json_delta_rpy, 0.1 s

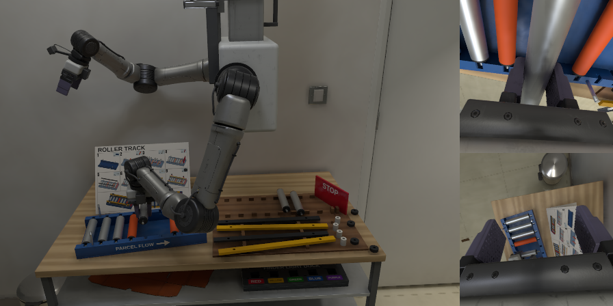R 635 -90 540, 50 0 -87, 0 -100 0, 94. L 379 88 116, 0 0 -100, -99 -13 0, 30. Base. Camera 95 1270 810, -2 -93 -37, -100 4 -3

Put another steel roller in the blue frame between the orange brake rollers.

{"left": {"position": {"x": -0.2, "y": -2.0, "z": -8.3}, "grip": 0.26}}
